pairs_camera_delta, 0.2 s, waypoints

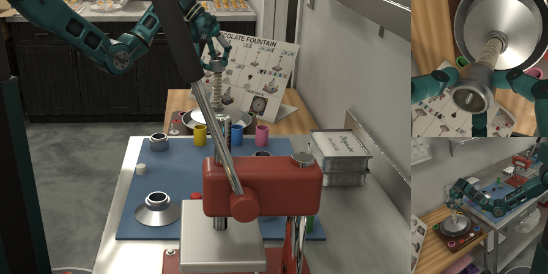R 28 -234 1439, 27 79 55, -85 -7 53, 46, tips 0 -35 152, 21 12 152, -30 17 152. Base. Camera 1458, 0 -90 -43

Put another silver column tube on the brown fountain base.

position x=+0 y=+9 z=+4 rotation rx=+0.3 ry=+0.5 rz=-1.0 grip=-15 thumb thumb_x=+0 thumb_y=+9 thumb_z=-3 index index_x=-7 index_y=-5 index_z=-3 middle middle_x=+10 middle_y=-8 middle_z=-4
